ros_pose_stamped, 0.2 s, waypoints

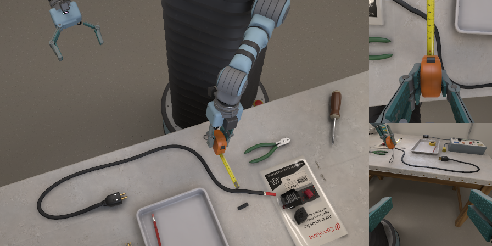R 383 -303 146, 55 70 -46, 80 -60 5, 120. L 459 186 98, 22 -2 -97, 73 -66 18, 29. Camera 976 365 1196, -42 -23 -88, -44 90 -2
right_pose: {position: {x: 0.3834, y: -0.3025, z: 0.1456}, orientation: {x: -0.758, y: -0.394, z: -0.473, w: 0.216}}
right_gripper: {position: 0.1200}
left_pose: {position: {x: 0.4586, y: 0.1858, z: 0.0983}, orientation: {x: 0.907, y: 0.406, z: 0.098, w: 0.057}}
left_gripper: {position: 0.0289}

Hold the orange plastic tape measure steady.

right_pose: {position: {x: 0.3834, y: -0.3023, z: 0.1457}, orientation: {x: -0.758, y: -0.394, z: -0.473, w: 0.216}}
left_pose: {position: {x: 0.4819, y: 0.1774, z: 0.1124}, orientation: {x: 0.946, y: 0.266, z: 0.158, w: 0.097}}
left_gripper: {position: 0.0180}
